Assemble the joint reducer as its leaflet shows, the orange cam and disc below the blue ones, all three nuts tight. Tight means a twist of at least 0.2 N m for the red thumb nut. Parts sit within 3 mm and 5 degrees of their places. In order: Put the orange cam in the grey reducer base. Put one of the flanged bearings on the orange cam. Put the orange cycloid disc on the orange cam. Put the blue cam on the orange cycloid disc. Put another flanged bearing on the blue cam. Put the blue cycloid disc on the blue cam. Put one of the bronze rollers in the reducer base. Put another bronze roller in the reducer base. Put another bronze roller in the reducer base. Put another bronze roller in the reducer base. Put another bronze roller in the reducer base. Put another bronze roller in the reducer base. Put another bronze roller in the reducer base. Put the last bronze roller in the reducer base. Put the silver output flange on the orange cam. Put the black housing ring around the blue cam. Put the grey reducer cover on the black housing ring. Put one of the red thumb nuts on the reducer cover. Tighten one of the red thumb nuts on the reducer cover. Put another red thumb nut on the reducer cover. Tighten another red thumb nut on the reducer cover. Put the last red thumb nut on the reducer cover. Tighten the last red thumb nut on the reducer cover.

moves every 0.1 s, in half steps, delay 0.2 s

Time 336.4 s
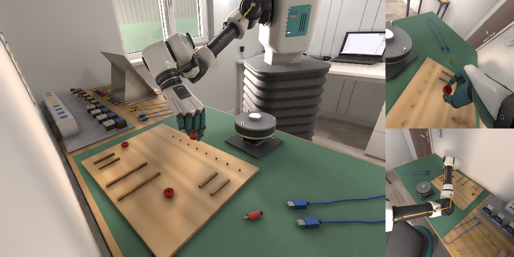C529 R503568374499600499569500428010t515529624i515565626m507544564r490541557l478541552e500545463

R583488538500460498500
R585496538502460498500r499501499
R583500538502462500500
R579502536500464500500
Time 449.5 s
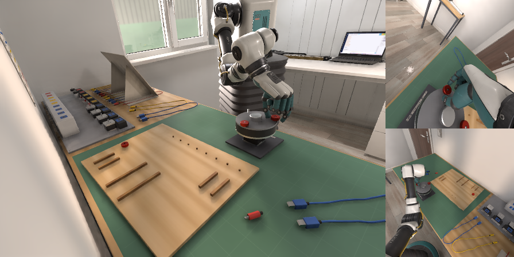C529 R561573392499600500587501450018t514524624i515570626m506543574r490540566l479539560e542557476

R499494504500406498500
R502494502500426498500
R502496502500440500500
R502496502500446500500
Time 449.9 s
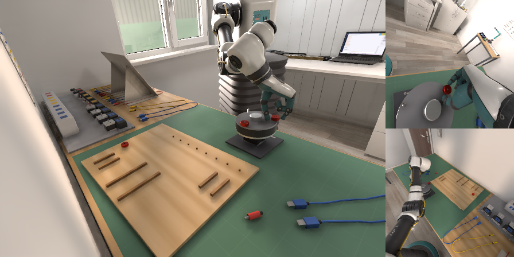C529 R560573392500600500600500504018t514524624i515570626m506543574r490540566l479539560e541541464

R501494504500456500500
hold
R501496504500494500500
hold
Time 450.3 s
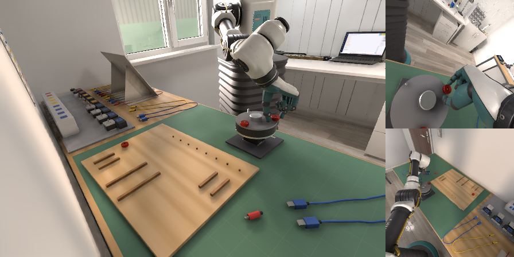C529 R561573392500600500594500533018t514524624i515570626m506543574r490540566l479539560e544528459

hold
R501496504500504502500t501505500i500493499
R501496504500508502500
R501498504500518500500i500494500
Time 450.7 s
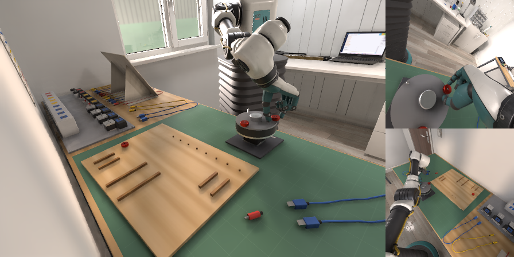C529 R560573392500600500595500531014t515526624i515567626m506543574r490540566l479539560e544528459

R501498504500530500500t500504500i500501500
R501498504500550500500t500501500i500497499
R501498504500566500500t501505499i501492498m500500499r500500498l500501499
R501498504500576500500t502510497i502487496m500500497r500500497l501500497
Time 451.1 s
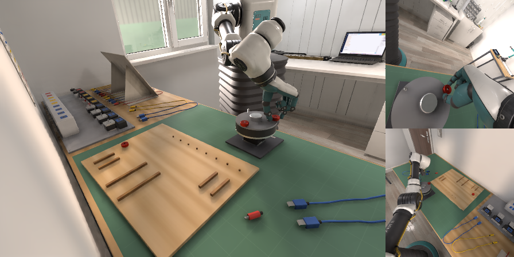C529 R560573392500600500599500512012t514528624i515567626m506543574r490540566l479539560e542538463

R502496502500590500500t502511497i502487497l501501497
R502496502500604500500t502512497i502487497m500500497r500500497
R502496502500610500500m500500497r500500497l501501497
R502496502500612500500i501487496m500500497
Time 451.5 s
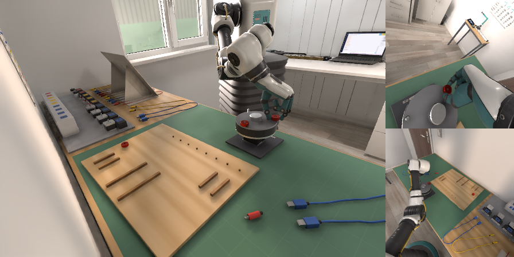C529 R560573392500600500587500451009t515530624i516564625m506543571r490541563l479540557e540555474

R502496502500614502500m500500497r500500497l500500498
R504496503500612502500m500500497l500500498
R502496502500612502500m500500497r500501497l500500498
R502498502500612502500
